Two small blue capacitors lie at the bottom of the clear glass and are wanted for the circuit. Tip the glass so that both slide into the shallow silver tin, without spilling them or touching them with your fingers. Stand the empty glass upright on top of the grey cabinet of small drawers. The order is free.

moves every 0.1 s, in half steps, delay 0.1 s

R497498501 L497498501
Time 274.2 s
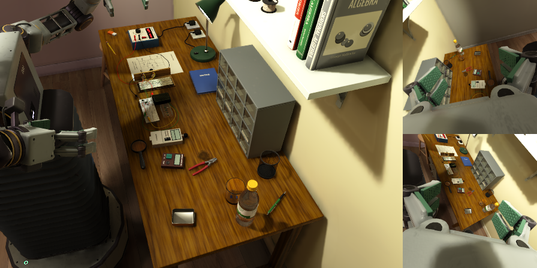C547 R432632378535558573593486466112e337664320 L443637532537552423409504459112e368686609

R502500501
R511506501
R528516499500502500500
R546528500500506500500
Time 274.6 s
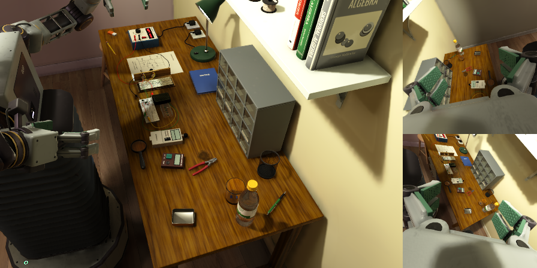C547 R434633378535558573593487466112e338664320 L443637532537552423409504459112e368686609

R564542500500510500500
R578554503500514500500
R587562508500518500500
R585564514502520501500
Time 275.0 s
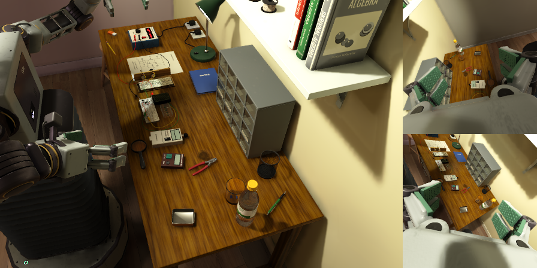C547 R446642378539558571591487460112e341662320 L443637532537552423409504459112e368686609

R584566518503522499500
R582566522503526499500
R581570528501528498500
R576570532500530500500
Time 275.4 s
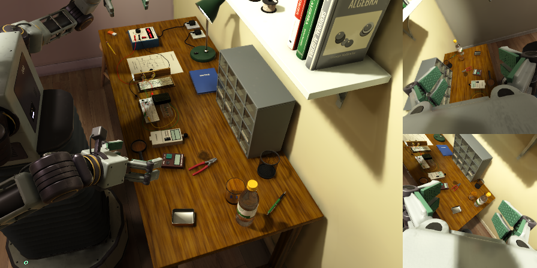C547 R465656382549558565584489447112e347660319 L443637532537552423409504459112e368686609

R573570537502532501500
R573570542503534499500e553490499
R564566542503534499500
R554560538503530499500
